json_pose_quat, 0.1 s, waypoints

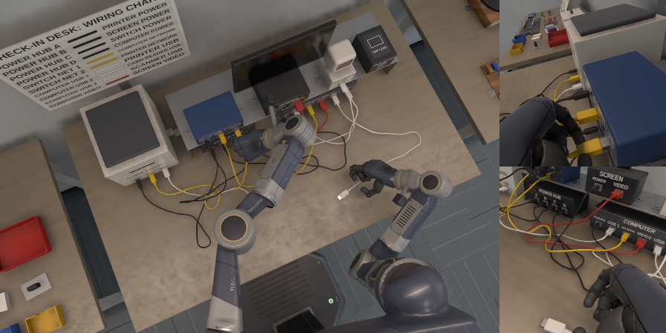R 317 -339 820, -10 46 -88, 98 21 0, 14, tips 17 26 106, 17 67 108, 6 44 74, -10 41 66, -21 39 60. L 588 -68 879, 42 7 -90, 7 -100 -4, 3, tips 18 -34 107, 18 -59 109, 7 -45 63, -10 -43 56, -22 -42 51. Base. Camera 302 36 1996, 17 -8 -98, -42 -91 0
{"right": {"position": [0.317, -0.339, 0.820], "rotation": [0.189, -0.612, -0.753, -0.152], "gripper": 0.014, "thumb": [0.017, 0.026, 0.106], "index": [0.017, 0.067, 0.108], "middle": [0.006, 0.044, 0.074], "ring": [-0.010, 0.041, 0.066], "little": [-0.021, 0.039, 0.060]}, "left": {"position": [0.588, -0.068, 0.879], "rotation": [0.028, -0.975, -0.029, -0.219], "gripper": 0.003, "thumb": [0.018, -0.034, 0.107], "index": [0.018, -0.059, 0.109], "middle": [0.007, -0.045, 0.063], "ring": [-0.010, -0.043, 0.056], "little": [-0.022, -0.042, 0.051]}, "base": [0.000, 0.000, 0.000]}

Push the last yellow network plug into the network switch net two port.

{"right": {"position": [0.317, -0.338, 0.820], "rotation": [0.194, -0.611, -0.752, -0.151], "middle": [0.007, 0.043, 0.074], "ring": [-0.010, 0.040, 0.066], "little": [-0.021, 0.039, 0.059]}, "left": {"position": [0.594, -0.069, 0.880], "rotation": [0.020, -0.974, -0.027, -0.224], "gripper": 0.000, "thumb": [0.021, -0.061, 0.087], "index": [0.024, -0.032, 0.087], "ring": [-0.011, -0.043, 0.056]}}
